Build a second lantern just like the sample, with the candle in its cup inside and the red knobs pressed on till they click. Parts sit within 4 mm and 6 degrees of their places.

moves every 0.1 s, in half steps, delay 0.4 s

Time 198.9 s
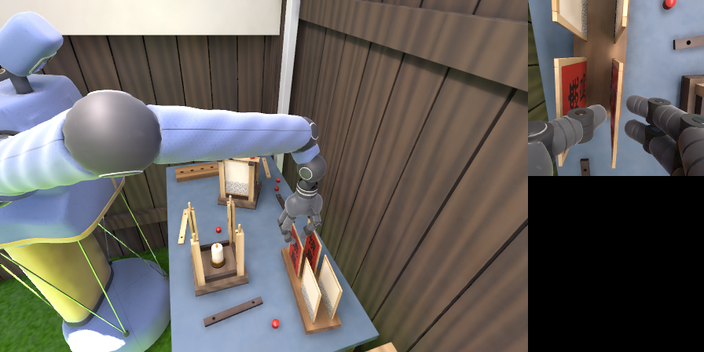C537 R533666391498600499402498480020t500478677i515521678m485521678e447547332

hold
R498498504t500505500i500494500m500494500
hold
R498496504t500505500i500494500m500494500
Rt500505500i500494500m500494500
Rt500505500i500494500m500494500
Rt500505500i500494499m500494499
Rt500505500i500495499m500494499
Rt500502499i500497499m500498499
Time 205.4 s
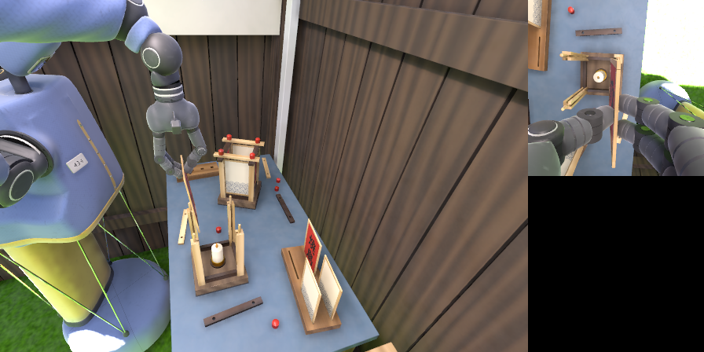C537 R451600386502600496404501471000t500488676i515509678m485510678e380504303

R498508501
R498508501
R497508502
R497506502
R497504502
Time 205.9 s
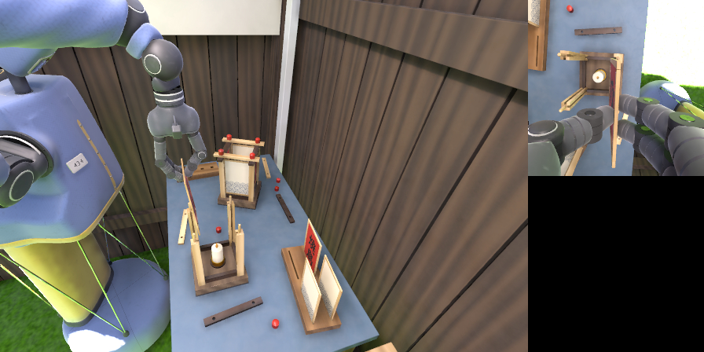C537 R451603386502600496404501471000t500488676i515509678m485510678e381505302

hold
hold
R498496504
hold
hold
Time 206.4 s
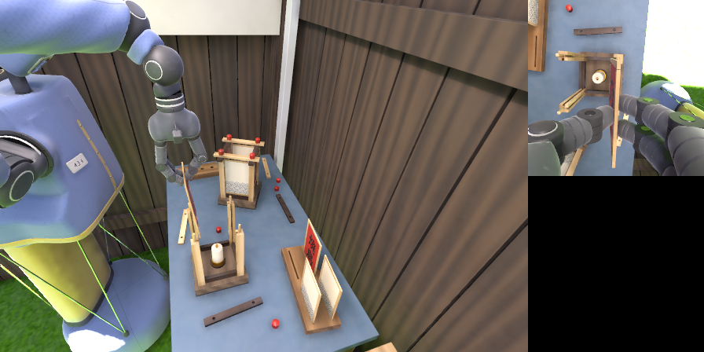C537 R451605385502600496404501471000t500488676i515509678m485510678e382506302

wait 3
R498498504
R499500506500502500500
R499502506
R498502504
R497502502
R497502502
R497504502
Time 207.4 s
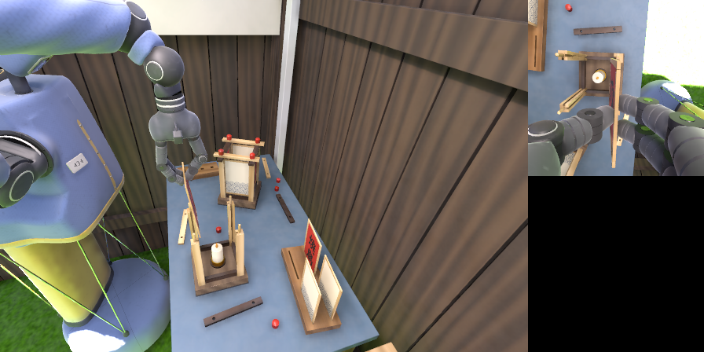C537 R451606386502600496404501472000t500488676i515509678m485510678e382506302

R498506501
R499506503
R498504504
R497502502
R497500502
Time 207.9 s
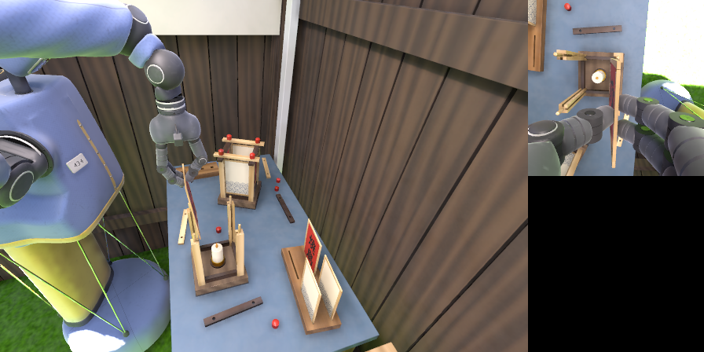C537 R451607386502600496404501472000t500488676i515509678m485510678e383507302

hold
hold
R497512502
R497530502e509514489
R498546501e518520487
R498554501e524524486
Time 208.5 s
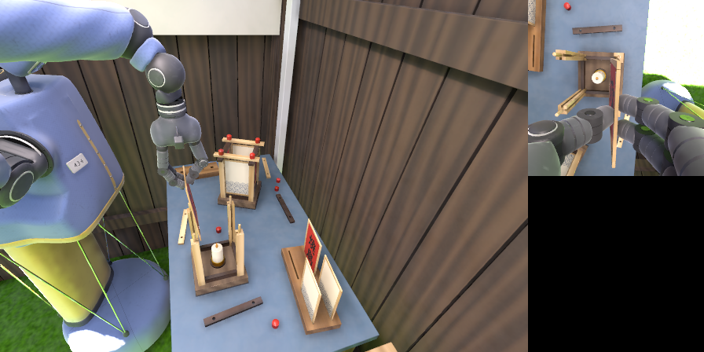C537 R452609386502600496404501472000t500488676i515509678m485510678e384507301

R498558501e526526485
R497560502e527528486
R497560502e527530486
R497560502e530530487
R498558501e528530488
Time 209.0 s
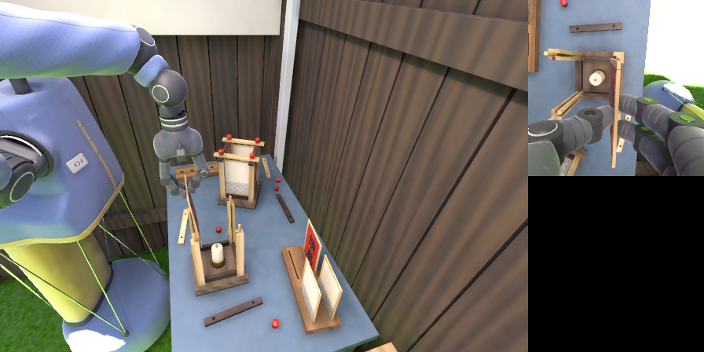C537 R452618386502600496404501472000t500488676i515509678m485510678e388510300

R497558502e532534487
R497560502e544556476
R497558502e545562474
R498552501e535546483
R497542502e523528491
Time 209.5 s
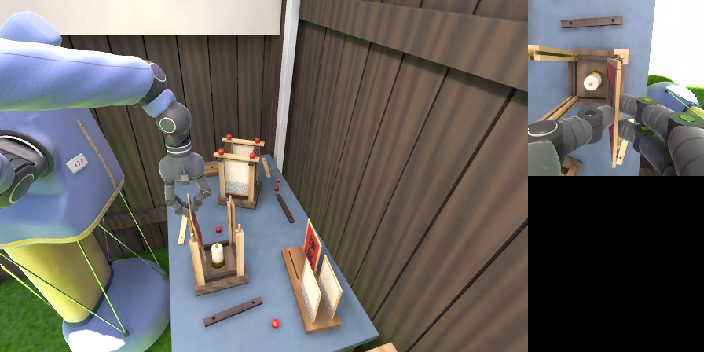C537 R451636386502600496404501472000t500488676i515509678m485510678e396517299

R492532503e514520493
R491520501t500513495m500494498e509516492
Re503510493
hold
hold
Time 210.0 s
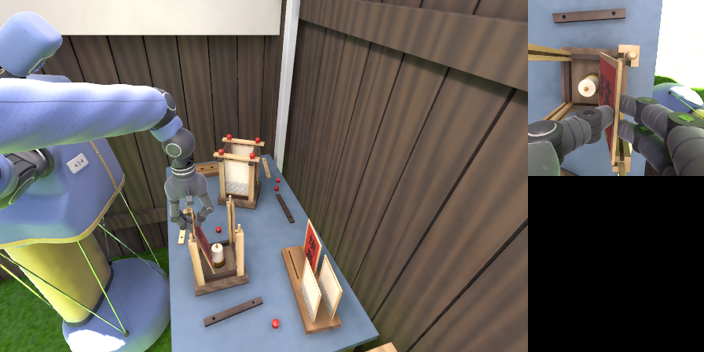C537 R452651386502600496404501472000t500487676i515508678m485508678e406528296

hold
R497498502t500514494i500494497m500496498
hold
hold
hold
Rt500513495m500496499
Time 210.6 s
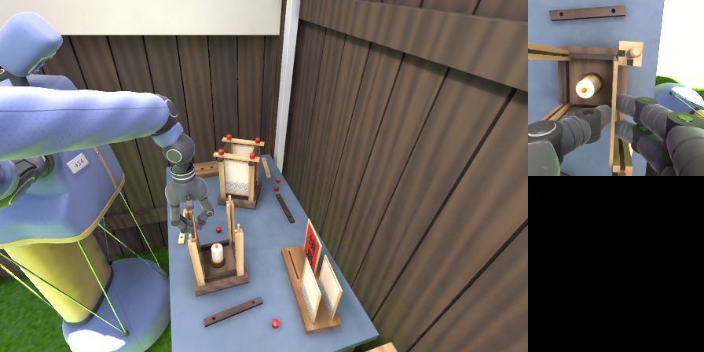C537 R452653386503600497404502472000t500486677i515507678m485508678e408529296

Rt500506498i500497499m500498500
Rt500499500i500501500m500501500
Rt500498500i500502500m500502500
Rt500498500i500504500m500504500
Rt500498499i500505500m500505500
R498496501t500495499i500510500m500509500
Rt500495498m500508500
Rt500496499
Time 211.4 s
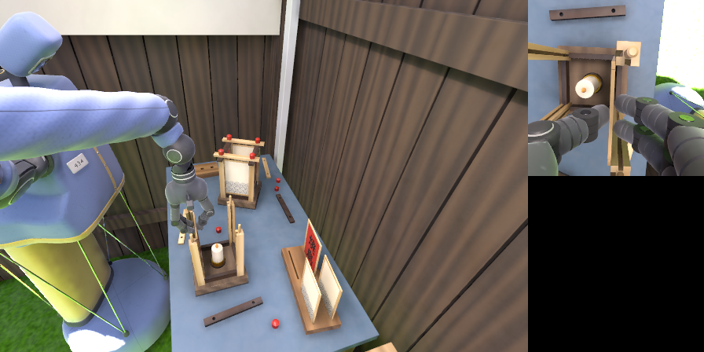C537 R452654386503600497404501472004t500482678i515508678m485509678e408529296

Rt500500499i500503501
Rt500503500
Rm500501500
Rt500502501
hold
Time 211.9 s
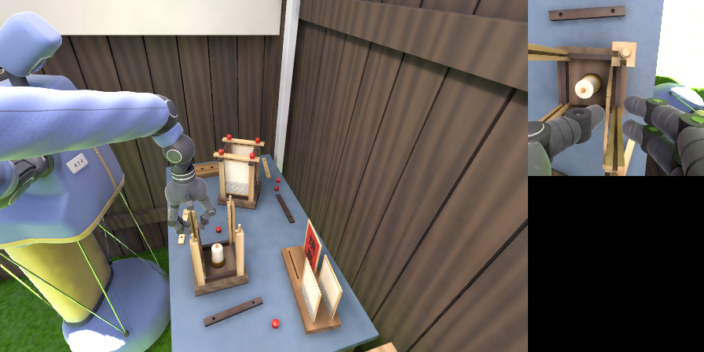C537 R452653386502600497404501472020t500476676i515518678m485518678e408529296

hold
R497476502t500499500i500501500m500501500
R497452502
R505428504
R521418505e472470505
R556434507501502502500e495474521
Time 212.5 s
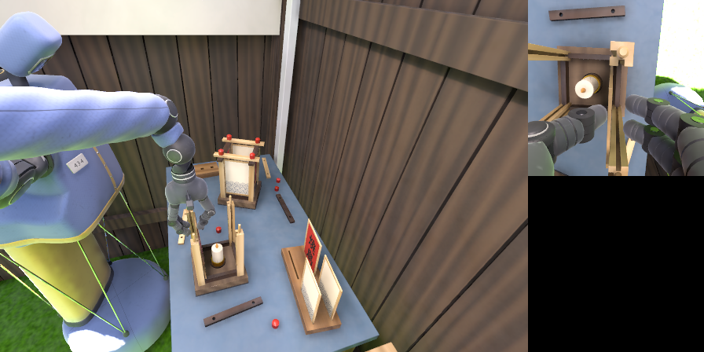C537 R452653386502600497404501472018t500479677i515519678m485520678e408529296

R587458510e524486534
R605480510499502503500e544496542
R607492511500504500500e548502545
R606498509e551506545
R603500509499502498500e553510548
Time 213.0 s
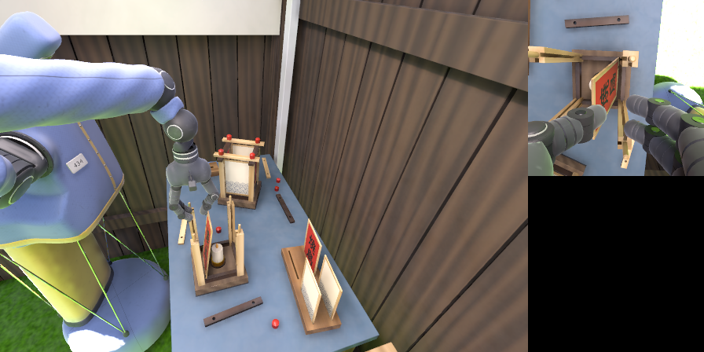C537 R458637387502600497404502472020t500478677i515520678m485520678e402522298

R605506510499504498500e557514550
R607512511501504497500e558518552
R606514509502502499500e559520554
R603518509500502500500e559524557
R605520510501504497500e561528560
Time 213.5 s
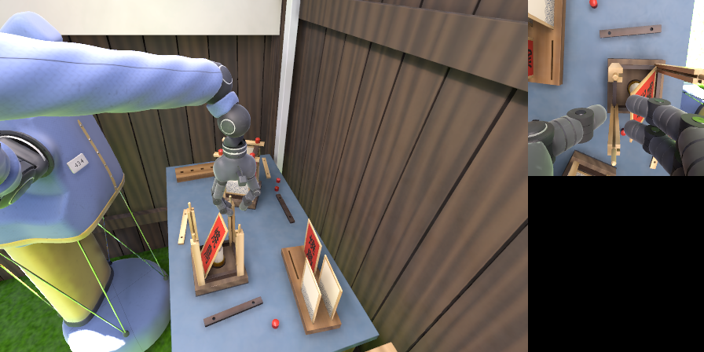C537 R487634389500600498403499475020t500478677i515520678m485520678e416522311

R603524511501504497500
R602528510
R600534511499502498500
R595544510499504498500
R585550509
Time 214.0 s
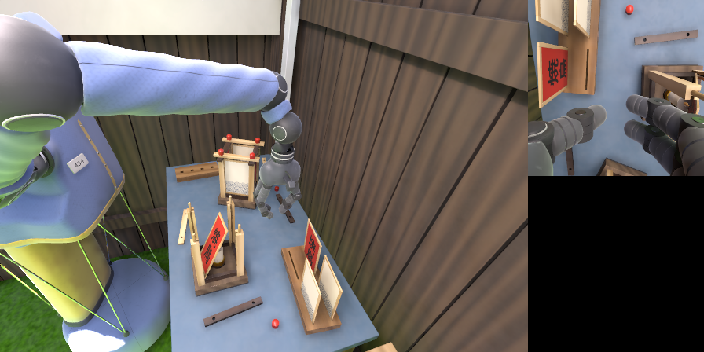C537 R517639391498600499403498478020t500478677i515520678m485520678e431527328

R558550506501502497500
R529542504e526536521
R510524500
hold
hold
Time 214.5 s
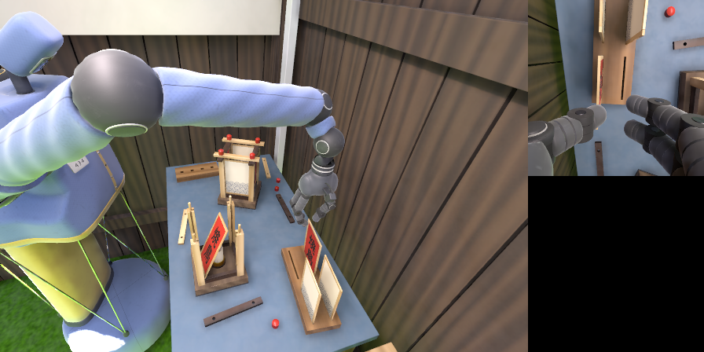C537 R543650394497600499402496480020t500478677i515520678m485520678e448538346

hold
hold
hold
hold
hold
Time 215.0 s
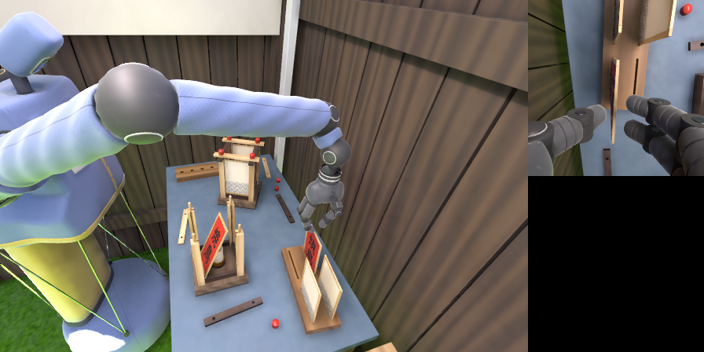C537 R548656394498600499402497481020t500478677i515520678m485520678e450542348

hold
R498512501e513526494
R499526498e519544485
R499536498e518544487
R498538501
R497528502
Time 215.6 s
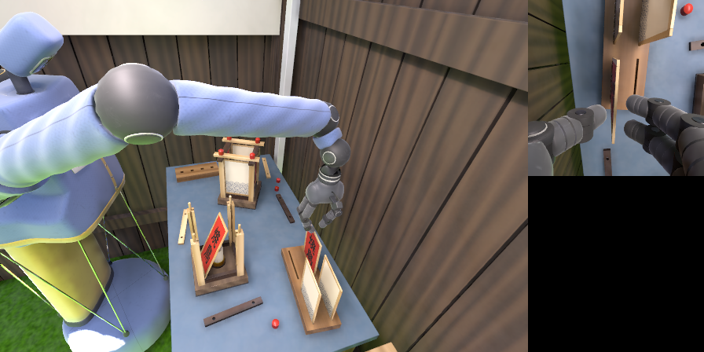C537 R548656394498600499402498481020t500478677i515520678m485520678e450542348

R497518502
R497506502
hold
hold
hold
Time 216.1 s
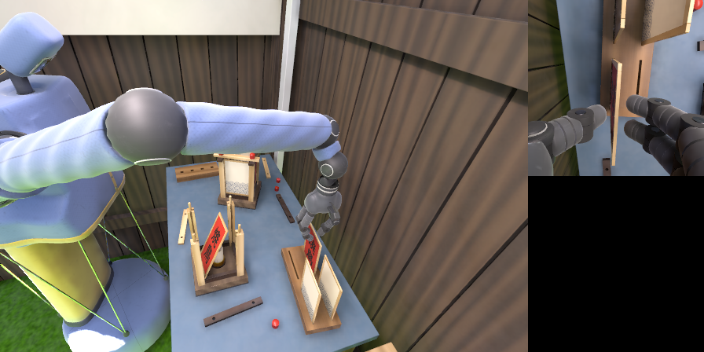C537 R548665394498600499402497481020t500478677i515520678m485520678e453550345

hold
R499498503t500505500i500494500m500495500
R501498504
Rt500505500i500494500
Rt500505500i500494500m500495500
Rt500505500i500494500m500495500
Rt500505500i500494500m500495500
R497496502t500505500i500495499m500495500
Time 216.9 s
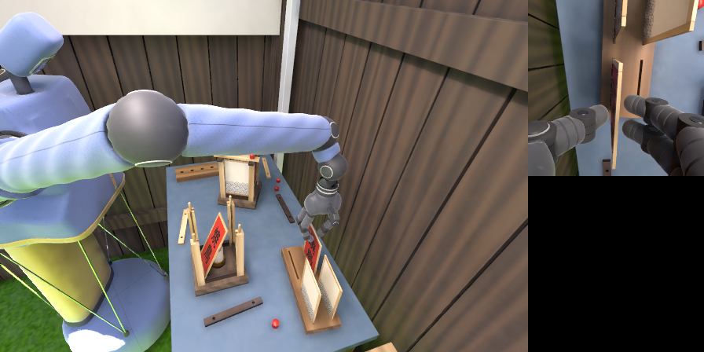C537 R548666394498600499402498481013t500481677i515517679m485517678e454551345

Rt500500499i500499499m500495500
Rt500503498i500496498m500498499
Rt500508496i500493497m500496497
Rt500513495i500490497m500494497
Rt500513495i500490496m500493497
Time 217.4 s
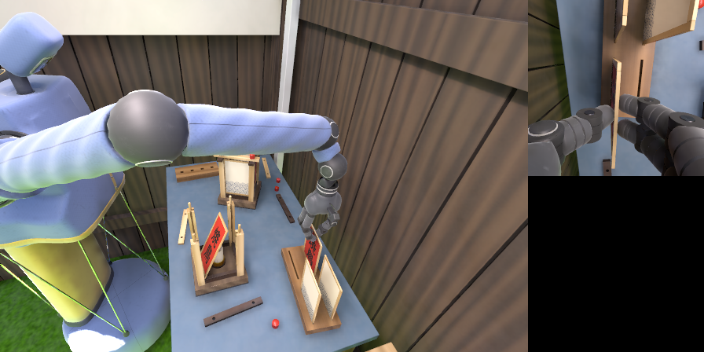C537 R548666394498600499402498481001t500487677i515510679m485511678e454551345

hold
Rm500492497
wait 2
R498480501
R497460502
R497444502
R492438503
